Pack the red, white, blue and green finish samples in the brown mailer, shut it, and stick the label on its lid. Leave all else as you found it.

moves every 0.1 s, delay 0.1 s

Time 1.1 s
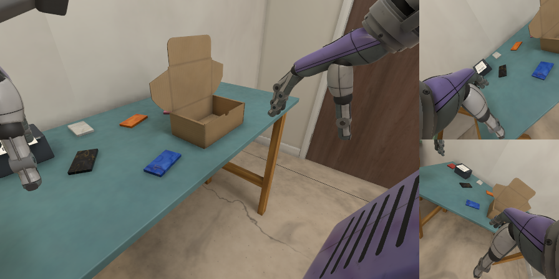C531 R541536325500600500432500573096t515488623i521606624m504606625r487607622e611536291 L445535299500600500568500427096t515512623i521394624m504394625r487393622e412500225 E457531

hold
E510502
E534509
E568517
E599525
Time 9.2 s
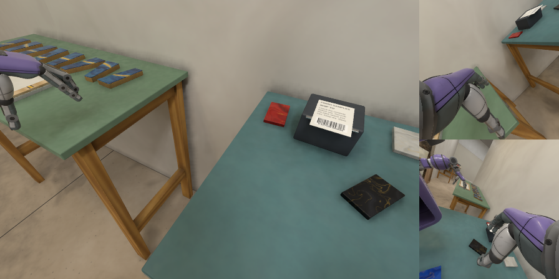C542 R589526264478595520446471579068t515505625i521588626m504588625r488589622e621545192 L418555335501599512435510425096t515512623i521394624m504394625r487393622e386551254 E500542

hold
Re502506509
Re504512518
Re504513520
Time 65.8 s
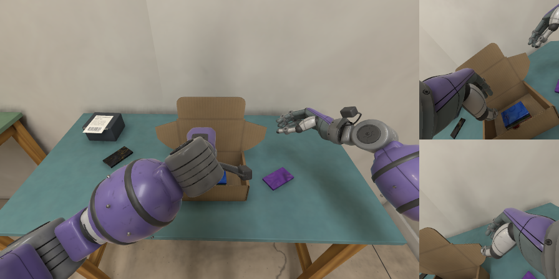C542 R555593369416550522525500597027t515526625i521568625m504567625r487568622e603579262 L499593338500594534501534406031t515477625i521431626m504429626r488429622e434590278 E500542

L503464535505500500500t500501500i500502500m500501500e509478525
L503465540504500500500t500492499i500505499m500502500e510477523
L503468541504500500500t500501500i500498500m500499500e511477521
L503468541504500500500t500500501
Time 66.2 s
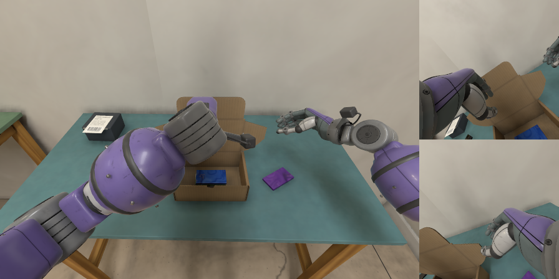C542 R555593369416550522525500597027t515526625i521568625m504567625r487568622e603579261 L500577350500591541501541409025t515474624i521434625m504433625r488432622e437581287 E500542

L503474539503500500500
L502476535503500500500
L502483526
L501490516t500500499
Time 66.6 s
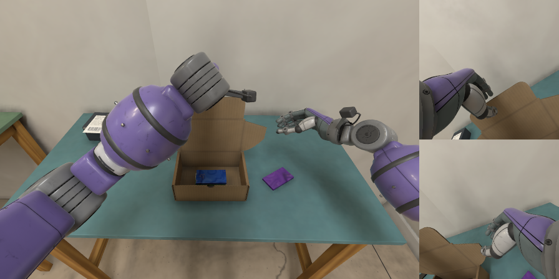C542 R555593369416550522525500597027t515526625i521568625m504567625r487568622e603579261 L501565367499589545501545411026t515474625i521433625m504432625r488432622e442572295 E500542

L501495507
L500498502
L500500500501500500500
hold
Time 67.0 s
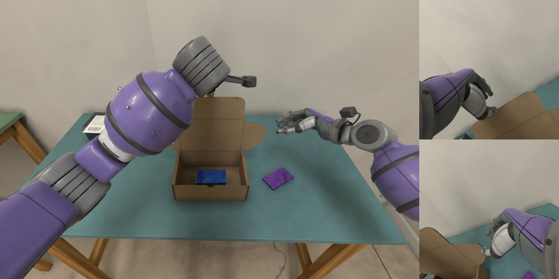C542 R555593369416550522525500597027t515526625i521568625m504567625r487568622e603579261 L501562371499589546501546411026t515474624i521433625m504432625r488432622e444569297 E500542

L500501500
hold
L500505500
L500511500500501499500
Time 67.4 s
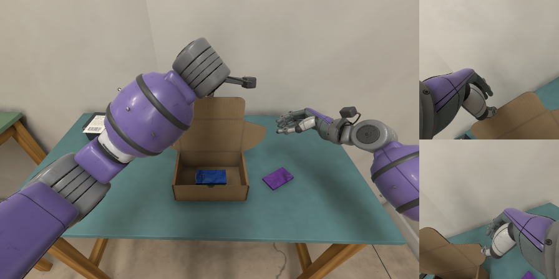C542 R555593369416550522525500597027t515526625i521568625m504567625r487568622e603579261 L501562372499588547501547412026t515474624i521433625m504432625r488432622e444570296 E500542

L499517500
L499519500
L500517499e495507495
L500514499t500499500i500502500m500501500r500502500e496505497
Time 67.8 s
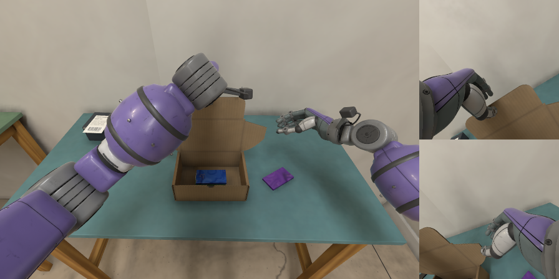C542 R555593369416550522525500597027t515526625i521568625m504567625r487568622e603579261 L501568372500588547500547412026t515474624i521433625m504432625r488432622e443573294 E500542

L500508500t500496500i500505500m500504500r500505500e498503498
Lr500505500
Li500505500m500504500r500505500
Lt500497500i500505500m500504500r500505500
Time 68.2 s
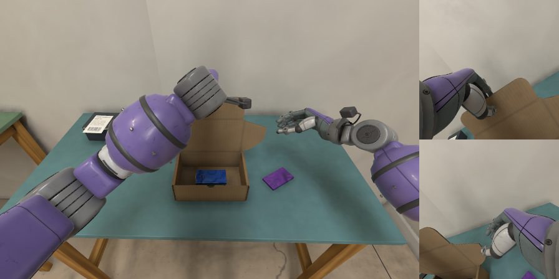C542 R555593369416550522525500597027t515526625i521568625m504567625r487568622e603579261 L501572371500588547500547412022t515472624i521436625m504435625r488435622e441575293 E500542

Lt500497500i500505500m500504500r500505500
Lt500497500i500505500m500504500r500505500
L500500500t500497500i500505500m500504500r500505500
Lt500497500i500505500m500504500r500505500
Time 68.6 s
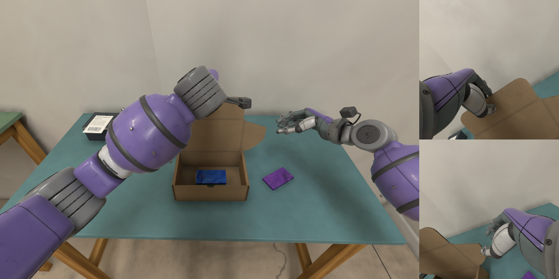C542 R555593369416550522525500597027t515526625i521568625m504567625r487568622e603579261 L501572371500588547500547412012t515468624i521442625m504440625r488442622e441575293 E500542

Lt500496500i500505500m500504500r500505500
Li500505500m500504500
Lm500505500r500501499
Lt499501500i500501499m500505500r500500499
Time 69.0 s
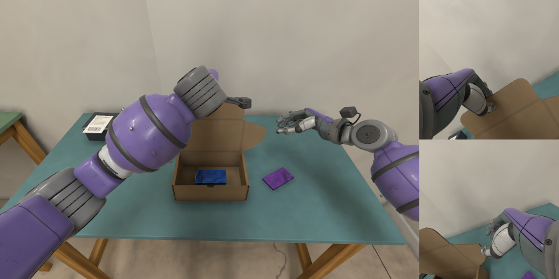C542 R555593369416550522525500597027t515526625i521568625m504567625r487568622e603579261 L501572371500588547500547412004t516465624i521447626m504445625r487447622e441575293 E500542

Lt500495499i499505498m500500499r500501499
Lt501488497i499508497m500500499
Lt502482494i499508496m500500498
L499502500501500500500m500501499r500501500
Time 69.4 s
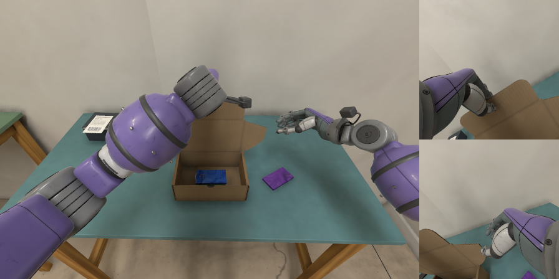C542 R555593369416550522525500597027t515526625i521568625m504567625r487568622e603579261 L501572371501588547500547412003t515467625i521450626m504448624r487448621e441575293 E500542

L499503493507500500500
L499504485513500500500t501484495
L499508480519500500500
L499512480523500501500
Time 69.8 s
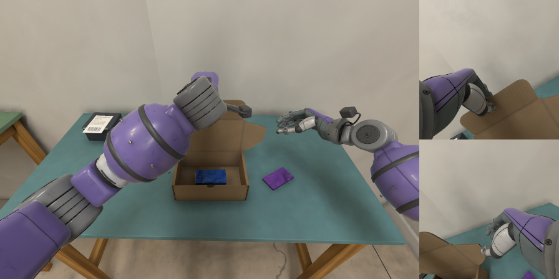C542 R555593369416550522525500597027t515526625i521568625m504567625r487568622e603579261 L501572368501584554501554416001t515466624i521450625m504449623r487449621e439578290 E500542

L499517481525500501500e484525472
L499523483525500500500e485524471
L499527487525500500500e489521472
L499527490525500500500t501489496i499505498r500501500e494518476
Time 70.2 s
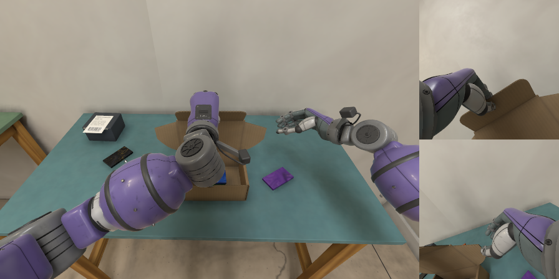C542 R555593369416550522525500597027t515526625i521568625m504567625r487568622e603580262 L501576361500560580501580440000t515464624i521450625m504449623r487448621e433588280 E500542

L500526493522500501500t500497499i500502499r500501500e499513482
L500529495520500501500t500502500i500499500r500500499e503510487
L500525497516500500500t500503501m500499500r500499500
L500524498512501500500t500503500i500498501m500498500r500497500
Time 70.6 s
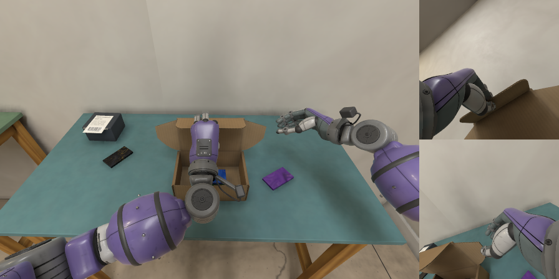C542 R555593369416550522525500597027t515526625i521568625m504567625r487568622e603579262 L501585358500531595501595469000t515464624i521450625m504448624r487449621e432594272 E500542

L500522499507501500500t500502500i500497501m500497500r500496500
L500522501503500501500t500504499i500493500m500494500r500493500
L500521503t500509500i500483498m500488501r500488500
L500520504498500500500t500507500i500482497m500488501
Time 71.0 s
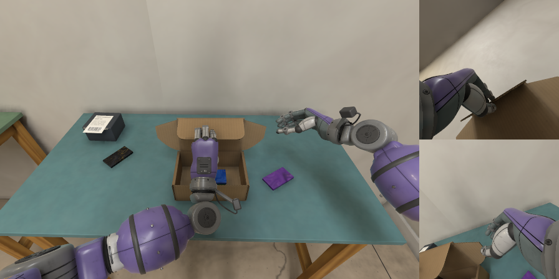C542 R555593369416550522525500597027t515526625i521568625m504567625r487568622e603579262 L501593357500519598500598481008t515468624i521444627m504444624r487444621e435596270 E500542

L500518505496500500500t500503500i500485496m500490501r500492500
L500516506495500500500i500495499m500496500
L500515507495500500500t500499500i500503501m500499500
L500513506495500500500i500506502m500502500
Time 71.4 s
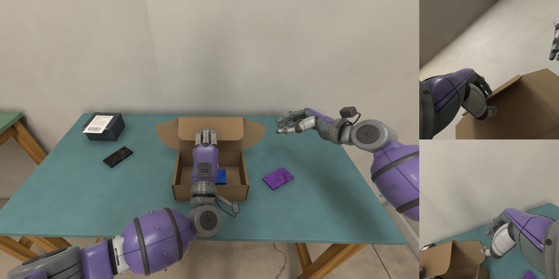C542 R555593369416550522525500597027t515526625i521568625m504567625r487568622e603579262 L501601359500523597500597477031t515474624i521426623m504428626r487433621e437597270 E500542

L500509505496500500500i500505501m500505499
Li500504500m500507499
L499501497m500507499
L498498489i500503500m500506499
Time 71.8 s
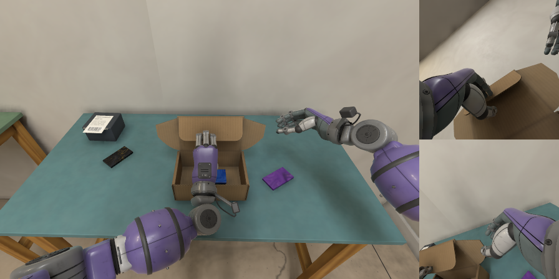C542 R555593369416550522525500597027t515526625i521568625m504567625r487568622e603579262 L501604361500527596500596473028t515473624i521431625m504428625r487432621e438597270 E500542

L497494479m500505499
L496490471t500501500i500499500e483503488
L496486468499501499500i500499500m500503500
L496482471497501497500
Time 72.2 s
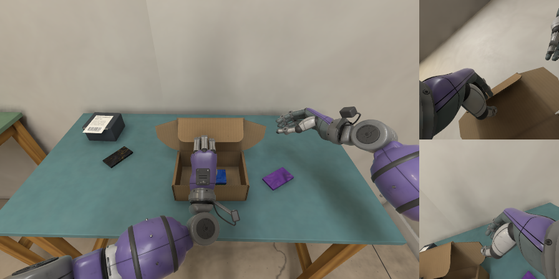C542 R555593369416550522525500597027t515526625i521568625m504567625r487568622e603579261 L500601352500527596500596473025t515473624i521434625m504433625r487432621e433598266 E500542

L498470477494503493500m500499500
L500458485490505489500m500498500e487496498
L501450493486506486500e492493507
L501445498484507484500e497491513
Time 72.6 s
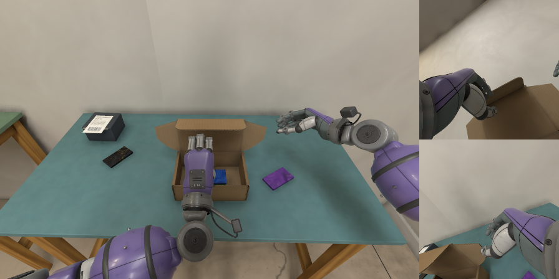C542 R555593369416550522525500597027t515526625i521568625m504567625r487568622e603579261 L499589342507536593508593463026t515474624i521433625m504434625r487433621e427598262 E500542

L496448503482508482500e496487518
L489454509481509481500e491483521
L478464517480509480500e480477518
L469479524480509480500e468474510
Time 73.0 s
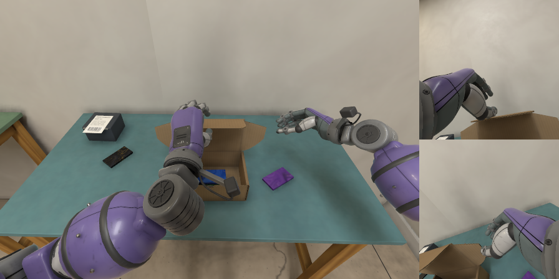C542 R555593369416550522525500597027t515526625i521568625m504567625r487568622e603579261 L499570342526552581523578442026t515474624i521433625m504433625r487432621e424592269 E500542

L462492529481509481500
L456503533481509482500
L455509533483508483500
L455515531484507485500
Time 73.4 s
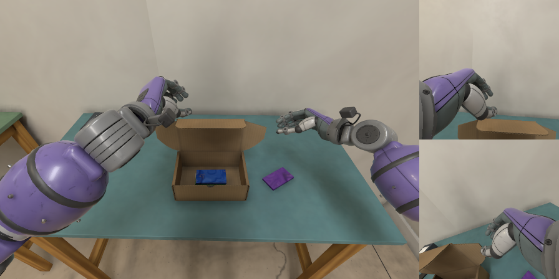C542 R555593369416550522525500597027t515526625i521568625m504567625r487568622e603580261 L483563354555562556532546417026t515474624i521433625m504433625r487432621e408581270 E500542

L455523528485506486500
L457529524486506486500
L459536519487505487500
L463539513489504489500
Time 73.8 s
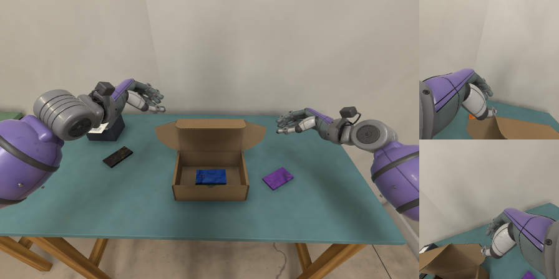C542 R555593369416550522525500597027t515526625i521568625m504567625r487568622e603579261 L467570364571559538531522408026t515474624i521433625m504433625r487432621e396571265 E500542

L468541507491503491500
L474539503494502493500
L483530500496502496500
L490521499497501498500
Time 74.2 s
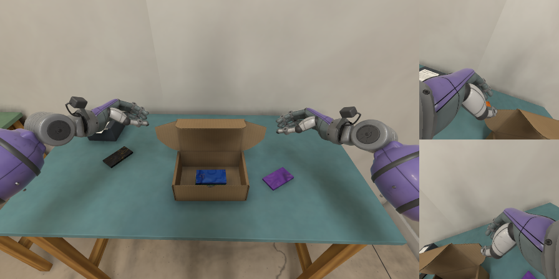C542 R555593369416550522525500597027t515526625i521568625m504567625r487568622e603579261 L451588369582551525528503404026t515474624i521433625m504433625r487432621e393568262 E500542

L496510499498501499500
hold
L500501499500500500500
hold
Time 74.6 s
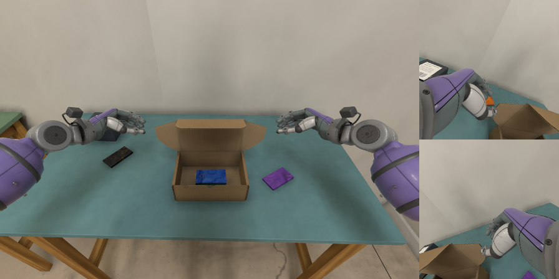C542 R555593369416550522525500597027t515526625i521568625m504567625r487568622e603579261 L448593368584550523526500403026t515474624i521433625m504433625r487432621e393569262 E500542

L500500500
hold
hold
R496503501 L505502501e500498502
R491506502 L509505502
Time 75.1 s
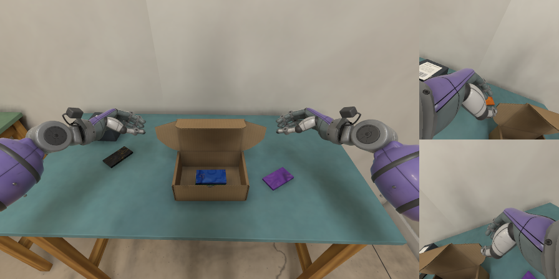C542 R555593369416550522525500597027t515526625i521568625m504567625r487568622e603579261 L448593368584550523526500404026t515474624i521433625m504433625r487432621e393569262 E500542

R485509504501500501500 L514508504
R481511505 L518510505
R480512505 L520511505
R481511505 L519511505
